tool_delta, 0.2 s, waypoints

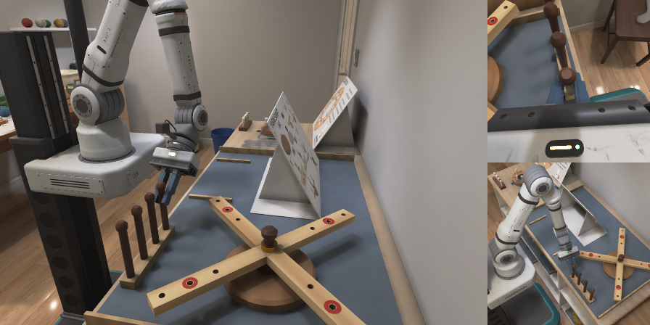R -196 366 647, -26 70 -67, -93 0 37, 15. Base. Camera 480, 0 39 92, 100 1 0

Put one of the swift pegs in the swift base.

R514498486500500500492 B500500500
